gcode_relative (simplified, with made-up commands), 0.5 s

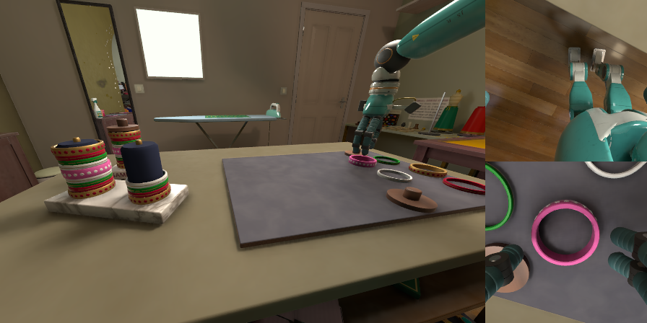R 365 -633 65, 2 1 -100, -7 100 0, 72, tips 0 -45 146, 12 44 147, -12 44 147. L 328 179 304, 0 0 -100, 0 -100 0, 126, tips 0 75 145, 12 -74 147, -12 -74 147. Base. Head -34 20. Camera 180 -52 191, 78 -53 -34, -56 -83 0

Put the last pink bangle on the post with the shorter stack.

T1 G91 G1 X1.5 Y-1.2 Z-31.7 A0.0 B0.0 C0.0 S71.8
